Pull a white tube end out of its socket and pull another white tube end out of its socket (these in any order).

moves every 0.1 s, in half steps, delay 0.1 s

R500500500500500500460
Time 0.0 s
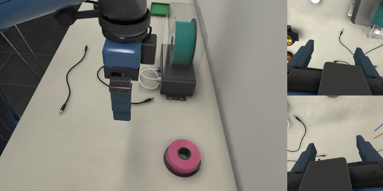C547 R497573322500600500495500400094e421537334 L514566432500600500495500400094e439532441

R500504516500500497460
R502510537499500494460
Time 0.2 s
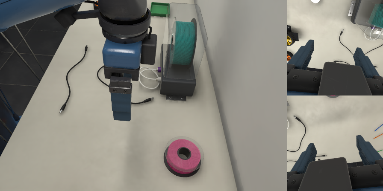C547 R497574323500600500494500400094e421537334 L514566432500600500495500400094e439532441

R503516561500500490500
R505520581501500486460
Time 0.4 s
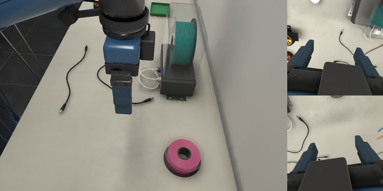C547 R497575328503600500494500400081e420538335 L515566432500600500495500400094e439532441

R505526588500500484460
R508530587500500484470
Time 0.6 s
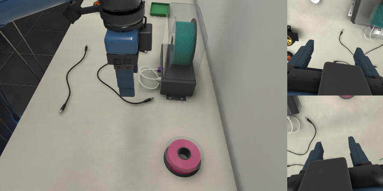C547 R498578337509600500494500400052e416539338 L515566432500600500495500400094e439532441

R510532587500500484500
R510534584500500484500
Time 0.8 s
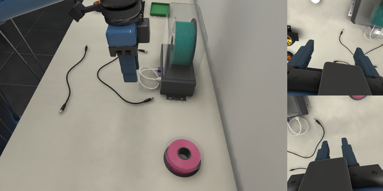C547 R499581347515599499494500400030e413540340 L514566432500600500495500400094e439532441

R511538583500498484500
R515542581501500483500
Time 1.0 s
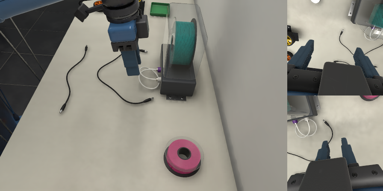C547 R500585357520598498495499400030e411540342 L514566432500600500495500400094e439532441

R519550576501500483500
R520556569500500484500
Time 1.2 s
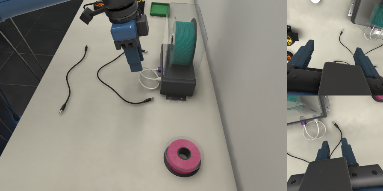C547 R502591366526596498494500400030e410540344 L515566432500600500495500400094e439532441

R522558556501500486500
R525558540501498486500
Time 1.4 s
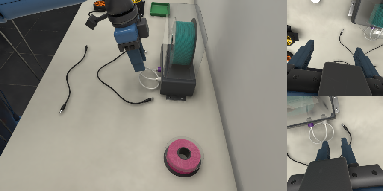C547 R504597373532595498494499400030e411540346 L514566432500600500495500400094e439532441

R524550524501498488500
R520540510501500493500
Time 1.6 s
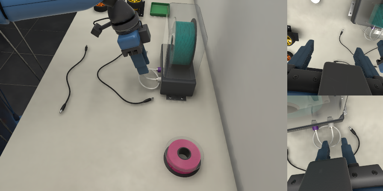C547 R507604377536593498495500400030e412539348 L515566432500600500495500400094e439532441

R513524503499500494500
hold
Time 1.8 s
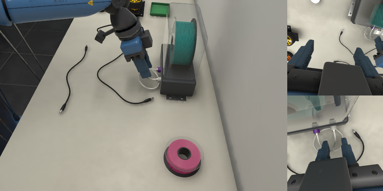C547 R509607378538592498495500400030e414539349 L515566432500600500495500400094e439532441

hold
R498500499
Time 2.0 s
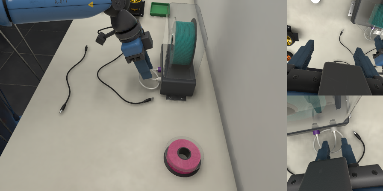C547 R510608378539592498495500400030e414539349 L515566432500600500495500400094e439532441

hold
R501502498
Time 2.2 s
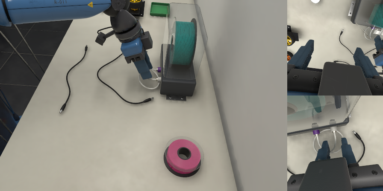C547 R509608378539592498495500400030e414539349 L514566432500600500495500400094e439532441

R504512498
R508520499
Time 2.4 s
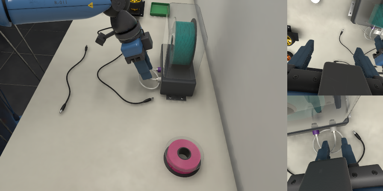C547 R510609378539592498495500400030e414539349 L514566432500600500495500400094e439532441

R510526500
R510526500
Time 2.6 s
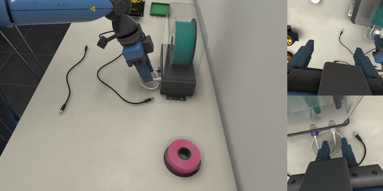C547 R511611377539592498495500400030e415538349 L514566432500600500495500400094e439532441

R508518499
R506510499
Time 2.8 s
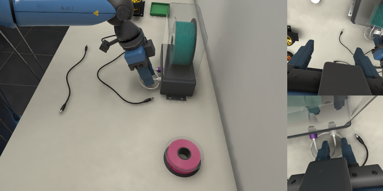C547 R512614377539592498495500400030e417538350 L515566432500600500495500400094e439532441

R503504500
hold
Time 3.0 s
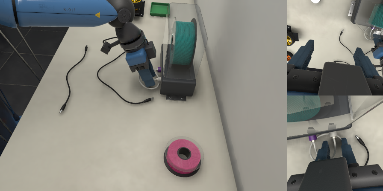C547 R513615377539592498495500400030e418537350 L515566432500600500495500400094e439532441

hold
R499500502500500500470
hold
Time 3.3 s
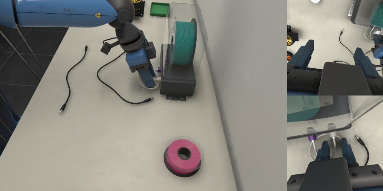C547 R512615377539592498495500400030e419537350 L514566432500600500495500400094e439532441

R500498500
hold
